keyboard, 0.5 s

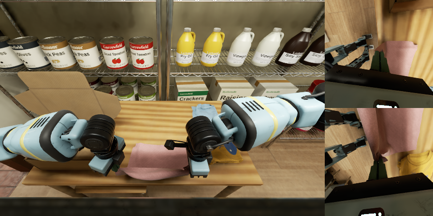R 108 475 172, 4 100 -5, 1 5 100, 2. L -173 478 180, -5 100 -5, 32 6 95, 2. Base. Head 0 44. Camera 1439, 0 69 72, 100 0 0

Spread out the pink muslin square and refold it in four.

R> d5 f13 w31 i5 e1 j2 z3 L> d5 f12 w37 i5 q1 z4
